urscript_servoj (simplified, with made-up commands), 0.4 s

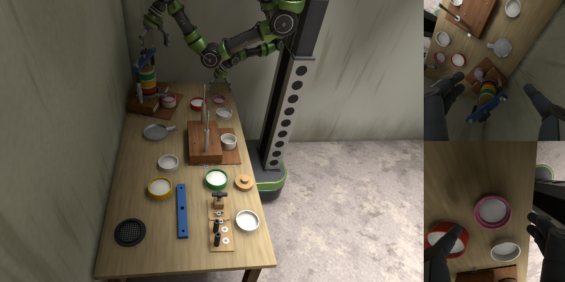R joints -20 -37 124 -12 -49 -148, 280 -145 89, -2 15 -99, -100 7 3, 112, tips 0 -65 145, 12 64 147, -12 64 147. L joints -14 50 96 -26 -111 -157, 664 117 513, 0 0 -100, 90 43 0, 102, tips 0 60 145, 12 -59 147, -12 -59 147. Torso joints 649. Base. Camera 533 1483 1135, -10 -73 -68, -99 8 6
right: servoj([-0.3550, -0.6544, 2.1664, -0.2050, -0.8560, -2.5833])
right: rq_move(29)
right: set_thumb([0.000, -0.065, 0.145])
right: set_index([0.012, 0.064, 0.147])
right: set_middle([-0.012, 0.064, 0.147])
left: servoj([-0.2511, 0.8657, 1.6739, -0.4536, -1.9329, -2.7438])
left: rq_move(49)
left: set_thumb([0.000, 0.060, 0.145])
left: set_index([0.012, -0.059, 0.147])
left: set_middle([-0.012, -0.059, 0.147])
set_torso([0.649])
set_base([0.000, 0.000, 0.0000])

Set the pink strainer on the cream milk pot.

right: servoj([-0.3512, -0.6328, 2.0999, -0.0481, -0.7454, -2.8035])
left: rq_move(48)
left: set_index([0.012, -0.059, 0.146])
set_base([0.000, 0.000, 0.0001])
